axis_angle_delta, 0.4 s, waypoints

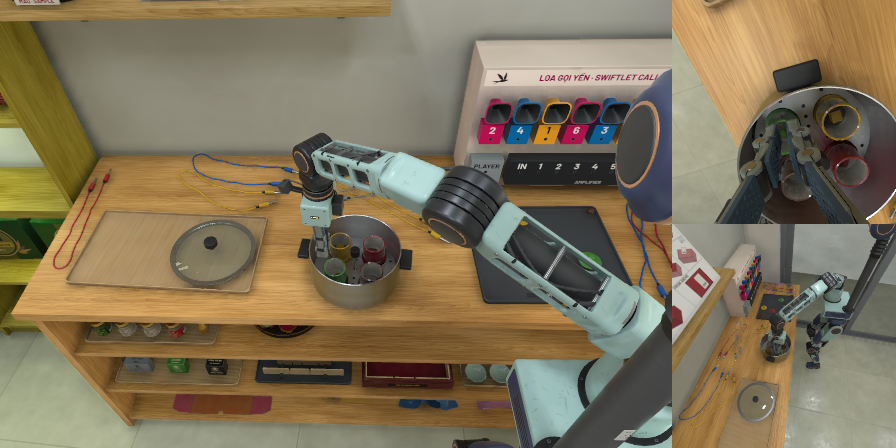R 420 523 134, 1 0 -100, 99 -14 1, 11. Base. Camera -319 443 1006, 68 4 -73, 3 -100 -3

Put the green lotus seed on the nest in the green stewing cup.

position: -1.0 -2.6 -2.3; gripper: 0.1
base: 0.0 0.0 0.0
